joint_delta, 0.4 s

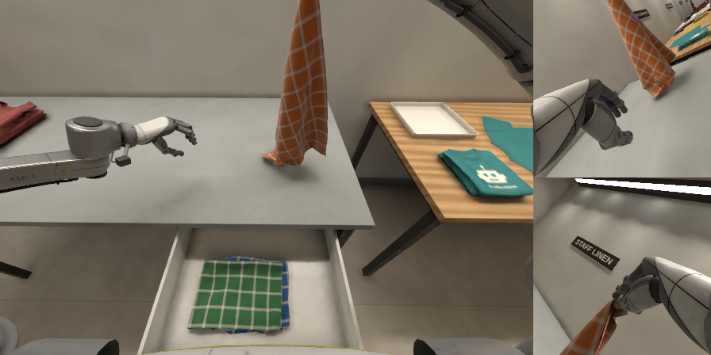R joints 78 60 -39 113 48 -49 50, 701 -97 1361, 63 43 -65, 54 37 76, 0, tips 17 41 136, 27 55 136, 6 54 137, -11 51 131. L joints 53 84 -76 110 -10 6 90, 628 258 946, 32 -33 -89, -62 64 -46, 37, tips 14 -24 134, 25 -77 135, 6 -77 135, -11 -78 131. Torso joints 666. Base. Head 0 49. Camera 134 1 1362, 66 0 -75, 0 -100 0

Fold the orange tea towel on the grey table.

R551489504515495467534500t503523491i496488495m500493496r500500500 L426527565542503498477501t500500500i501499500r500500500 B500500500 E500500
